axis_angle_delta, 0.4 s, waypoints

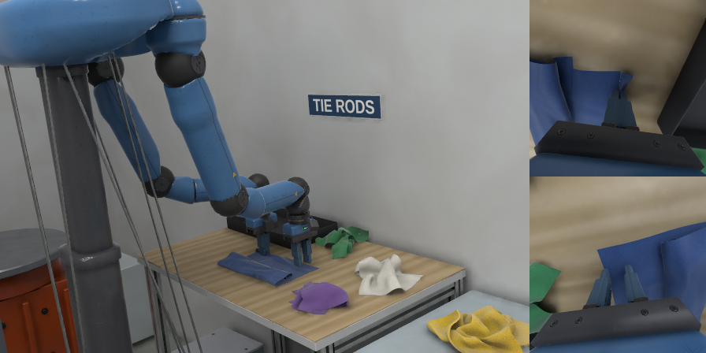R 494 -85 883, 1 0 -100, -100 2 -1, 27. L 488 97 873, 0 0 -100, 100 -1 0, 2. Base. Camera -632 -1452 1544, 58 78 -22, 79 -61 -9

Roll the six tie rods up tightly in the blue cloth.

right position: -0.2 0.0 -0.1; rotation: -0.11 0.95 0.28 0.1; gripper: 2.7
left position: 0.0 0.0 -0.2; rotation: -0.06 0.96 0.28 0.2; gripper: 0.4
base: 0.0 0.0 0.0
